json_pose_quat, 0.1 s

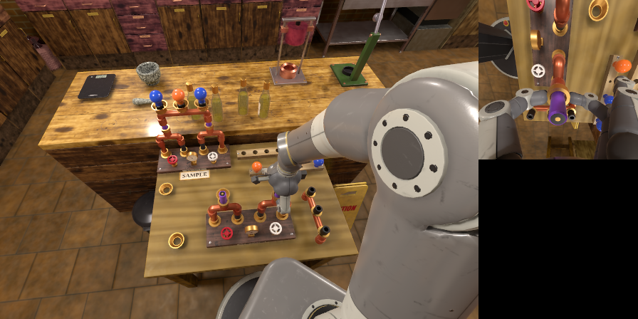R 354 258 217, 0 1 -100, 79 62 0, 33, tips 0 -29 157, 30 108 170, 0 27 159, -30 108 170. Base. Head 32 55. Camera 1 196 922, 48 30 -82, 53 -85 0
{"arm": {"position": [0.354, 0.258, 0.217], "rotation": [0.004, -0.439, -0.899, -0.003], "gripper": 0.033, "thumb": [0.000, -0.029, 0.157], "index": [0.030, 0.108, 0.170], "middle": [0.000, 0.027, 0.159], "ring": [-0.030, 0.108, 0.170]}, "base": [0.000, 0.000, 0.000], "head": [0.563, 0.965]}

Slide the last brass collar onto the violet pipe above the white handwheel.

{"arm": {"position": [0.353, 0.257, 0.206], "rotation": [0.004, -0.439, -0.899, -0.005], "gripper": 0.019, "thumb": [0.000, -0.012, 0.149], "middle": [0.000, -0.001, 0.144]}, "head": [0.561, 0.965]}
